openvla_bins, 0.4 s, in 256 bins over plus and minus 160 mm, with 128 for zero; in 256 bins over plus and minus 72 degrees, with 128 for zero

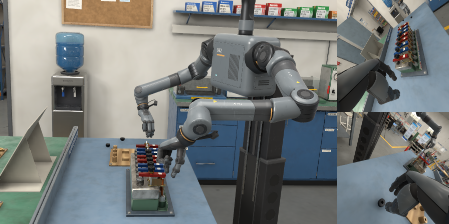R -111 122 2233, -5 97 23, 36 23 -90, 29, tips 17 24 124, 26 70 125, 6 70 125, -13 40 67. L 4 199 1345, -18 98 11, 66 21 -73, 13, tips 16 -26 123, 25 -67 125, 6 -43 74, -13 -40 67. Base. Camera 719, 5 -97 -23

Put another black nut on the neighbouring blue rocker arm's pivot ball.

127 153 134 128 127 127 78 128 128 128 128 128 128 128 128 128 128 128 128 128 128 128 128 128 128 34 128 128 128 128 128 128 128 128 128 128 128 128 128 128 128
